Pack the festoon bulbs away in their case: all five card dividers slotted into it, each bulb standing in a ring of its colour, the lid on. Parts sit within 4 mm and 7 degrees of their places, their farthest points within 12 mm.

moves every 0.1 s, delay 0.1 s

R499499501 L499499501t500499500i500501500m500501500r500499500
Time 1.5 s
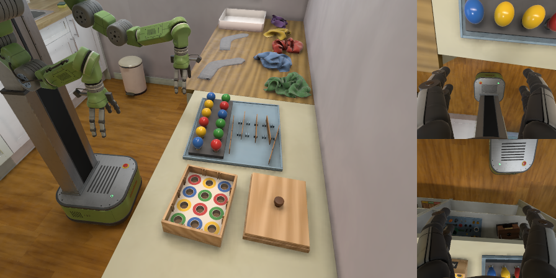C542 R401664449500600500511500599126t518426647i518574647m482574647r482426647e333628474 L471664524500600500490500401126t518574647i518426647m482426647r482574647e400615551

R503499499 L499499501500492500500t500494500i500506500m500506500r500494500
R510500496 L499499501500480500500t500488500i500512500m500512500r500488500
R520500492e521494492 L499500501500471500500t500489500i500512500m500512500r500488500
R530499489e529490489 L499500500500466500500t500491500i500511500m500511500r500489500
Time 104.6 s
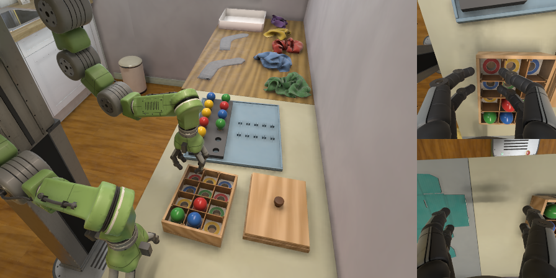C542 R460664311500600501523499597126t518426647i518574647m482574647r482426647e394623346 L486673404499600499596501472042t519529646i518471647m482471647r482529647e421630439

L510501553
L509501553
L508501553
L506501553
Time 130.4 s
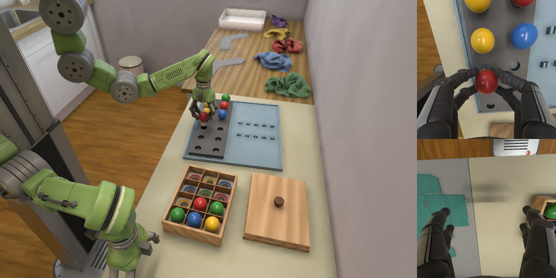C542 R460664312500600500523500597126t518426647i518574647m482574647r482426647e394623346 L496676476500600500596500472026t519521646i518479646m482478646r482522646e423631459

L507486454
L507494447
L508498445
L508499446
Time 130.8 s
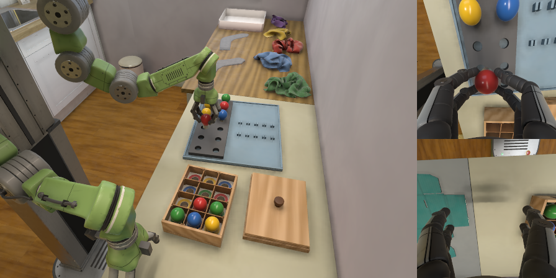C542 R460664312500600500523500597126t518426647i518574647m482574647r482426647e394623346 L499669459499600500596501472026t519521646i518479646m482478646r482522646e425628454

L507500446
L507499446
L507499446
L508499446
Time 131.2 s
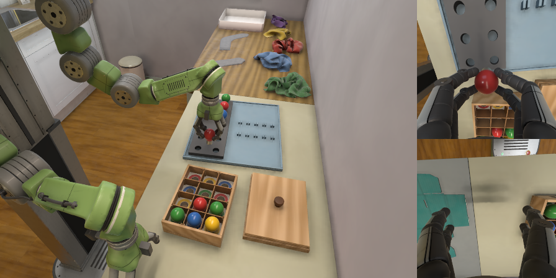C542 R460664312500600500523500597126t518426647i518574647m482574647r482426647e394623346 L503669435499600501596501472026t519521646i518479646m482478646r482522646e430628447

L508499446
L508499446
L507499446
L507499446
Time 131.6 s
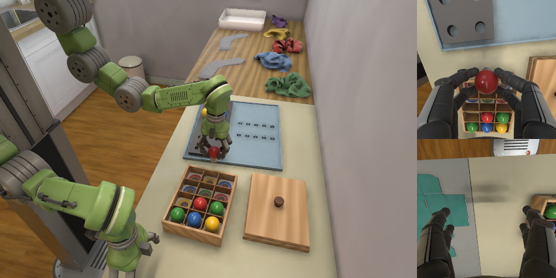C542 R460664311500600500523500597126t518426647i518574647m482574647r482426647e394623346 L507669411499600501596501472026t519521646i518479646m482478646r482522646e438625437

L507500448
L507500453
L506501460
L504503472
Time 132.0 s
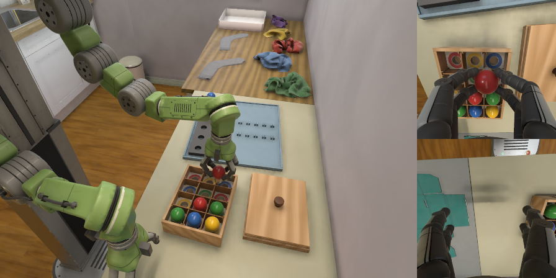C542 R460664311500600500523500597126t518426647i518574647m482574647r482426647e394623346 L511670388499600501596502472026t519521646i518479646m482478646r482522646e445620425

L502505483
L501504494
L500501500
hold
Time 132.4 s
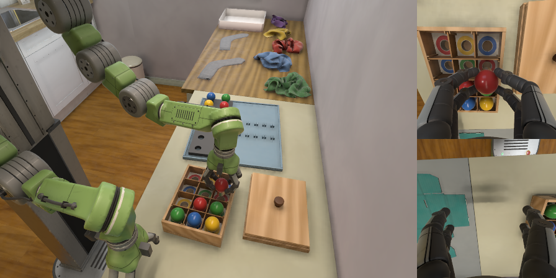C542 R460664311500600501523500597126t518426647i518574647m482574647r482426647e394623346 L512672379499600501596501472026t519521646i518479646m482478646r482522646e448616420

hold
hold
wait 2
L500499502
hold
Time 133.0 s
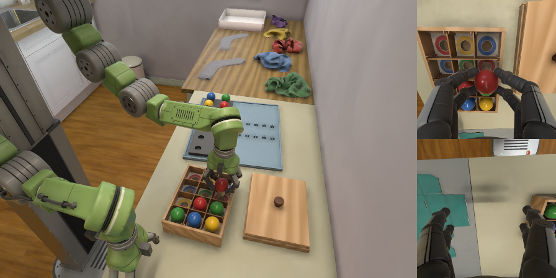C542 R460664311500600501523500597126t518426647i518574647m482574647r482426647e394623346 L512672379499600500596501472026t519521646i518479646m482478646r482522646e447617420

L499499502
hold
Li501510497m501512497r501489497
L499503501
L498510501
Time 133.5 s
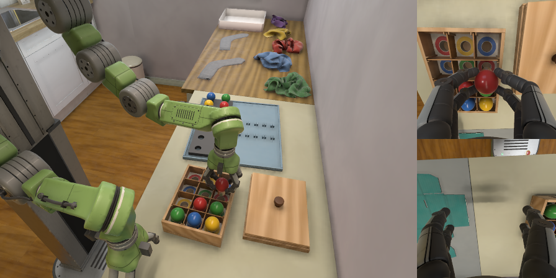C542 R460664311500600501523500597126t518426647i518574647m482574647r482426647e394623346 L512672379499600500596501472026t519521646i518479646m482478646r482522646e448617420

L498515502
L498516502
L499515501
L499513501
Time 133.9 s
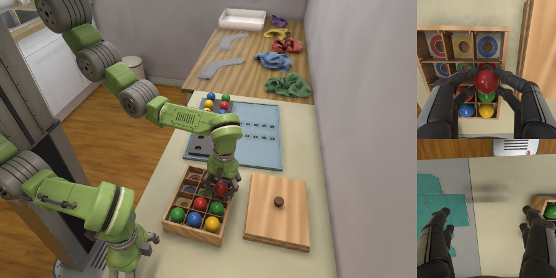C542 R460664311500600501523500597126t518426647i518574647m482574647r482426647e394623346 L512678379499600500596501472026t519521646i518479646m482478646r482522646e447618420

L499509501t500496499i500505499m500506499r500495499
L499504501t500501500i500501500m500501500r500499500
Li500499500m500499500r500501500
Lt500502500i500499500m500498500r500502500
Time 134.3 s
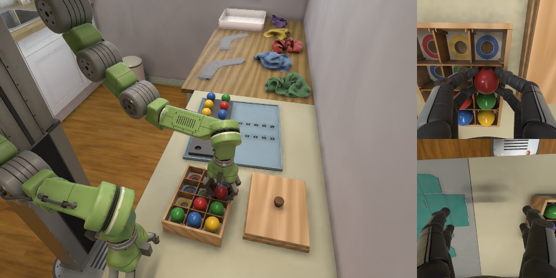C542 R460664311500600501523500597126t518426647i518574647m482574647r482426647e394623346 L512682379499600500596501472027t519521646i518478646m482478646r482523646e447619420

Lt500502500i500498500m500497500r500502500
Lt500503500i500497500m500496500r500503500
Lt500507500i500494500m500493500r500506500
Lt499508501i500493501m500492501r500508501
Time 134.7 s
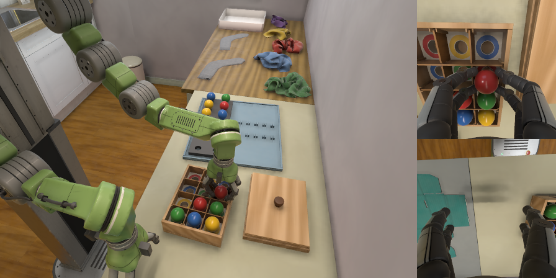C542 R460664311500600501523500597126t518426647i518574647m482574647r482426647e394623346 L512682379499600500596501472030t519522646i518477646m482476646r482524646e447619420

Lt499509501i500492500m500492501r500509501
Lt499510502i500492501m500492502r500509502
L499500501t500511502
L499498502i500494501m500493501r500507501
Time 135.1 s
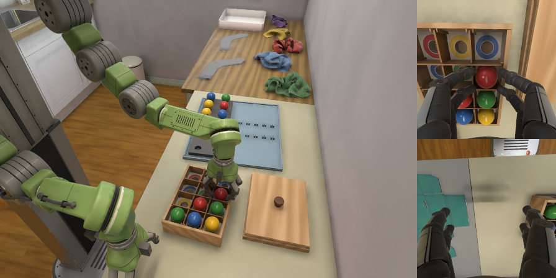C542 R459664311500600500523500597126t518426647i518574647m482574647r482426647e394623346 L512681379499600500596500472044t518531646i518470646m482471646r482530646e447619420

L499497502t500501500i500499500m500498500r500502500
Lt500495499i500505499m500506499r500495499
Lt500491498i500512498m500513497r500487498
Lt500498500i500502500m500502500r500499500
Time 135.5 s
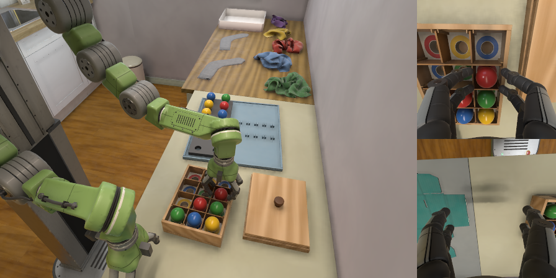C542 R460664311500600501523500597126t518426647i518574647m482574647r482426647e394623346 L512681379499600500596501472046t518531647i518470646m482470647r482530646e447619421

Lt500498500i500502500m500502500r500499500
Lt500501501i500496501m500496501r500504501
L499498501
L499492502
L499486506i500499500
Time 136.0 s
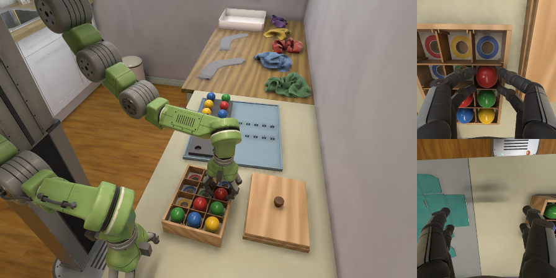C542 R460664311500600501523500597126t518426647i518574647m482574647r482426647e394623346 L512680379499600500596501472041t518529647i518472646m482472646r482529646e447619421

L500482519
L501483532
L502489544
L502496551
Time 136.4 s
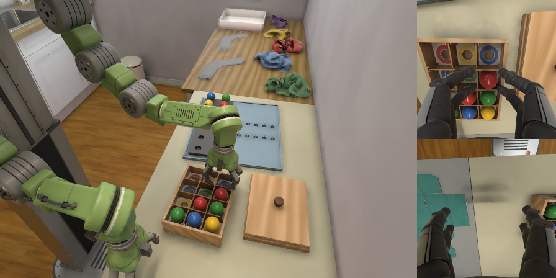C542 R460664311500600501523499597126t518426647i518574647m482574647r482426647e394623346 L512674387500600500596500472042t518529647i518471646m482472646r482529647e446620425

L502500553
L502500553
L502501553
L502501553
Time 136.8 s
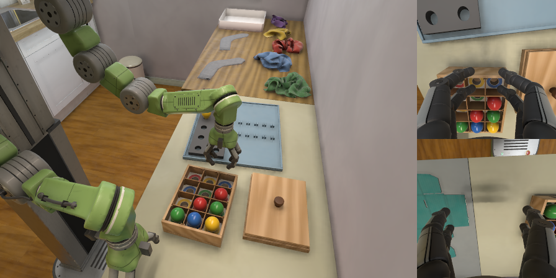C542 R460664312500600501523500597126t518426647i518574647m482574647r482426647e394623346 L514673409499600499596500472042t518529647i518471646m482472646r482529647e442624436

L502500552
L502500553
L502501553
L502501553
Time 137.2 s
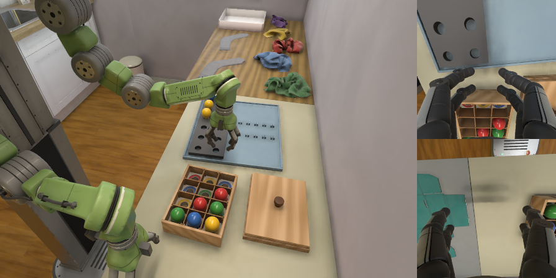C542 R460664311500600501523499597126t518426647i518574647m482574647r482426647e394623346 L515673432499600499596500472042t518529647i518471646m482472646r482529647e440626445

L502500552
L501501552
L502501552
L502500552
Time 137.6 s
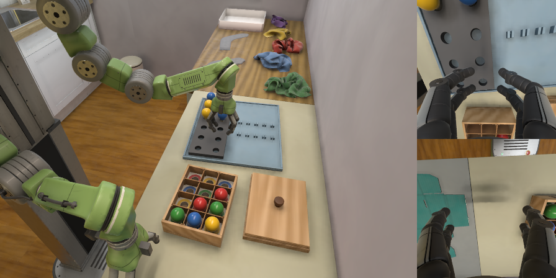C542 R460664312500600501523500597126t518426647i518574647m482574647r482426647e394623346 L515674455499600499596501471042t518529647i518471646m482472646r482529647e440626454

L502500551
L502500550
L501500545
L501500538
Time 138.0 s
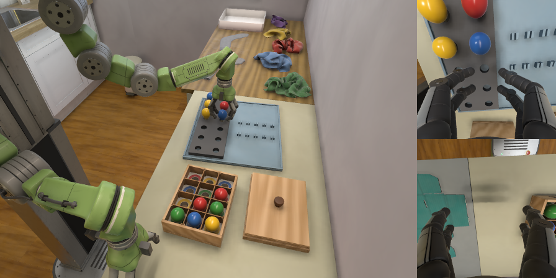C542 R460664312500600500523500597126t518426647i518574647m482574647r482426647e394623346 L517675477499600499596501472042t518529647i518471646m482472646r482529647e442624462

L501499528
L500499519
L499499509
hold
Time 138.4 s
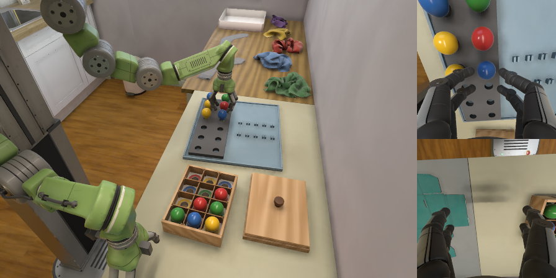C542 R460664312500600500523500597126t518426647i518574647m482574647r482426647e394623346 L517675491499600499596501471042t518529647i518471646m482472646r482529647e444622468

hold
hold
hold
L499499499
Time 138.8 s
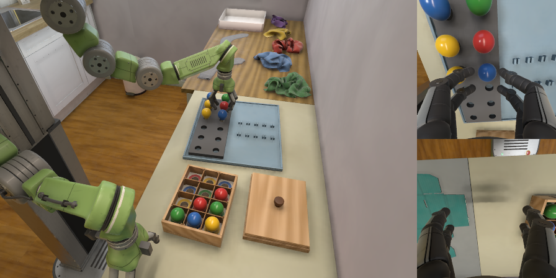C542 R460664312500600500523500597126t518426647i518574647m482574647r482426647e394623346 L517675491499600500596501472042t518529647i518471646m482472646r482529647e444622468

L499499498
hold
L498499499
hold
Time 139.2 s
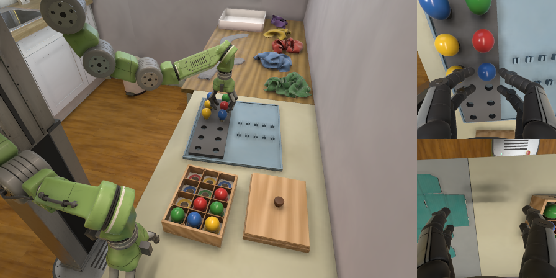C542 R460664312500600500523500597126t518426647i518574647m482574647r482426647e394623346 L517675491499600500596501472042t518529647i518471646m482472646r482529647e444622468

hold
L499505501
L499512501
L499516501
L499517501
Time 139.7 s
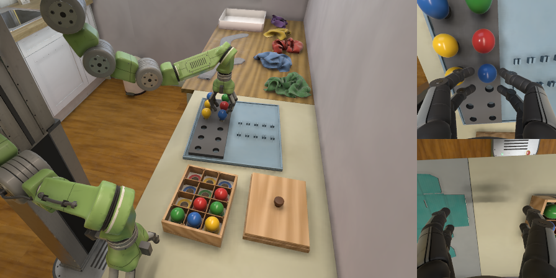C542 R460664312500600500523500597126t518426647i518574647m482574647r482426647e394623346 L517678491499600500596501472042t518529647i518471646m482472646r482529647e444623468

L499515500
L499511499t500497500i500502500m500502500r500497500
L499506499t500495500i500505500m500504500r500495500
L499503500t500495500m500504500
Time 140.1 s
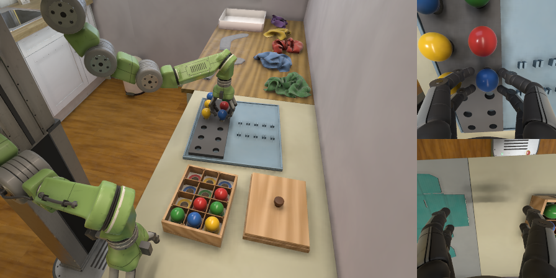C542 R460664312500600500523500597126t518426647i518574647m482574647r482426647e394623346 L517684491499600500596501472041t518528647i518471646m482472646r482529647e444625468

Lt500495500i500505500m500504500r500495500
Lt500499500i500501500m500501500r500499500
Lt500496499i500506499m500506499r500494499
Lt500493497i500510497m500511497r500489497
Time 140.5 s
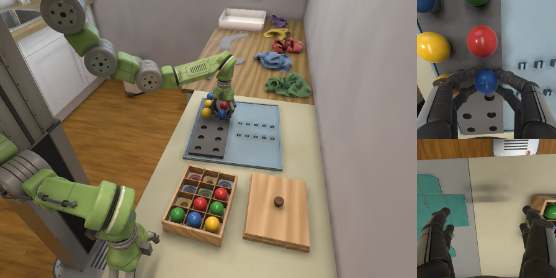C542 R460664312500600500523500597126t518426647i518574647m482574647r482426647e394623346 L517685491499600500596501472031t518523647i518476646m482475646r482524647e444625468

L498498499t500493498i500509498m500509498r500491498
L498495499i500507498
L499491500m500508498r500492498
L499485500
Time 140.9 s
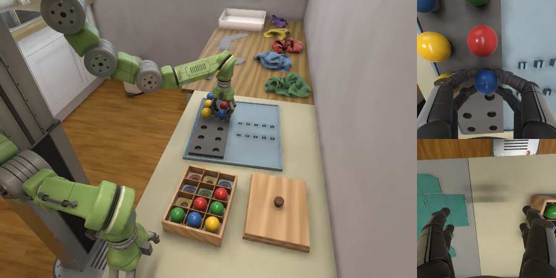C542 R460664312500600500523500597126t518426647i518574647m482574647r482426647e394623346 L517685491499600500596501472027t518521646i518478646m482477646r482522646e444625468

L499479499i500507498r500492497
L497473494
L495469486
L490476470i500508497m500509497
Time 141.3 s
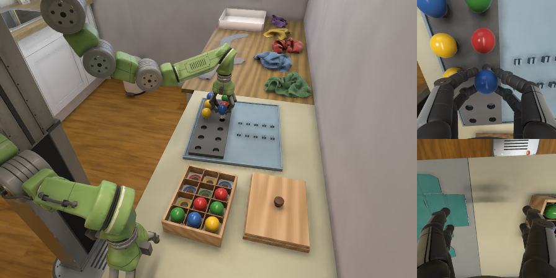C542 R460664312500600500523500597126t518426647i518574647m482574647r482426647e394623346 L517676490500600500596500472027t518521646i518478646m482477646r482522646e444623468

L485485456t500494498i500509497m500511497r500490497
L482493449t500493498i500511497m500512497r500489497
L482497448i500510497
L482500448
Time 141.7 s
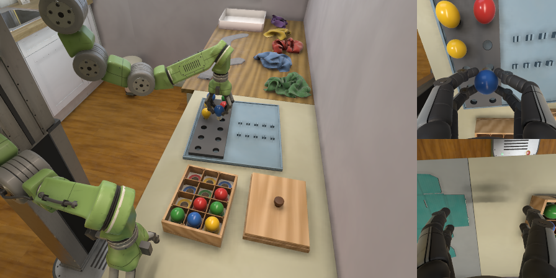C542 R460664312500600500523500597126t518426647i518574647m482574647r482426647e394623346 L512669474500600500596500472026t518521646i518479646m482478646r482522646e438625460

L482500448m500511496
L483500448
L483500449
L482500449
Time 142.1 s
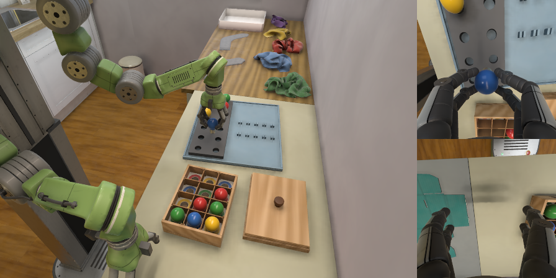C542 R460664312500600500523500597126t518426647i518574647m482574647r482426647e394623346 L505669451500600501596501472026t519521646i518479646m482478646r482522646e431628452

L482500449
L482499448
L483499449
L483500449
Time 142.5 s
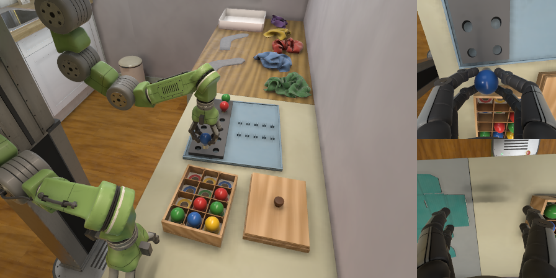C542 R460664312500600500523500597126t518426647i518574647m482574647r482426647e394623346 L498669428500600501596501472026t519521646i518479646m482478646r482522646e426629445

L483499449
L483499450
L483500452
L485500456
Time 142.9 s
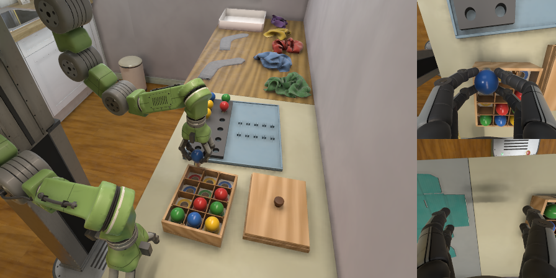C542 R460664311500600500523500597126t518426647i518574647m482574647r482426647e394623346 L491669406499600501596501472026t519521646i518479646m482478646r482522646e425630438

L487502463
L490504474
L493505484
L497503493
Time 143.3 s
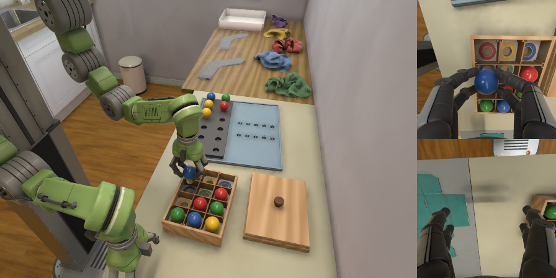C542 R460664311500600500523500597126t518426647i518574647m482574647r482426647e394623346 L485671389499600501596501472026t519521646i518479646m482478646r482522646e426630431

hold
hold
hold
hold
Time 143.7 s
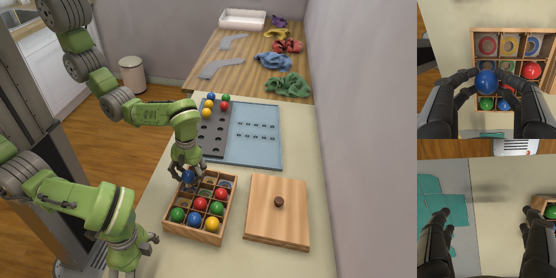C542 R460664311500600500523500597126t518426647i518574647m482574647r482426647e394623346 L485671387499600500596501472026t519521646i518479646m482478646r482522646e425630431

hold
L499500503
hold
hold
hold
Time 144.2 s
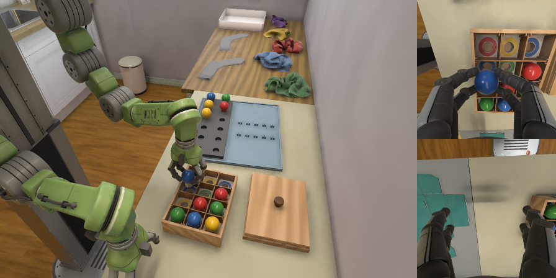C542 R460664311500600501523500597126t518426647i518574647m482574647r482426647e394623346 L485672387499600500596501472026t519521646i518479646m482478646r482522646e425631431

L500506500
L500514500
L500517500
L499516500
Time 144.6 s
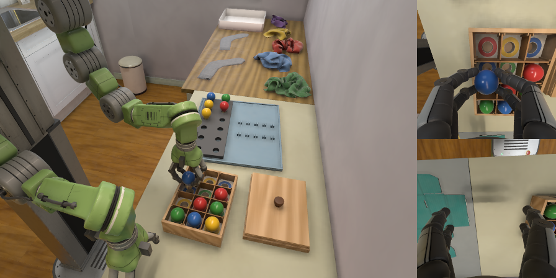C542 R460664311500600500523500597126t518426647i518574647m482574647r482426647e394623346 L485675387499600500596501471026t519521646i518479646m482478646r482522646e425632431

L499515501
L499512501t500494498i500507498m500508498r500491498
L499506501t500498499i500503499m500503499r500497499
L499501501t500501500i500499500m500499500r500501500
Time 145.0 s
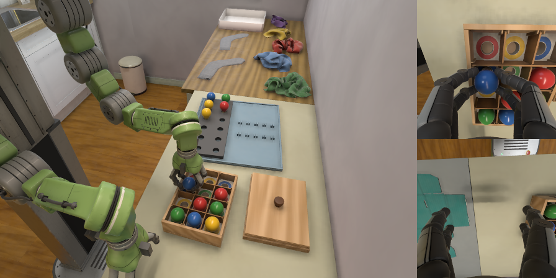C542 R460664311500600501523500597126t518426647i518574647m482574647r482426647e394623346 L485682387499600500596501472026t519521646i518479646m482478646r482522646e424634432

Lt500501500i500499500m500499500r500501500
Lt500502500i500498500m500498500r500501500
Lt500502500i500497500m500497500r500502500
Lt500506500i500494500m500494500r500505500
